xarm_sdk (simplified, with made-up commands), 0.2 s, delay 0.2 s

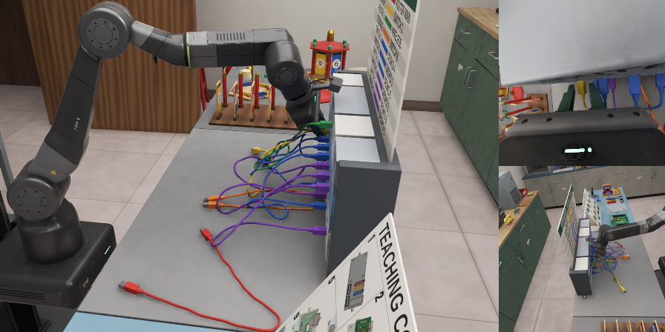R 728 168 142, 41 44 -80, -1 -88 -48, 26. Base. Camera 699 -854 591, -13 87 -48, 99 14 0
arm.set_servo_cartesian([727.9, 168.3, 141.9, -148.9, -20.5, -12.8])
arm.set_gripper_position(204)
base.move(0.0, 0.0, 0.0)

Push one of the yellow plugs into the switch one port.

arm.set_servo_cartesian([711.0, 163.7, 162.9, -149.7, -20.5, -9.9])
arm.set_gripper_position(196)
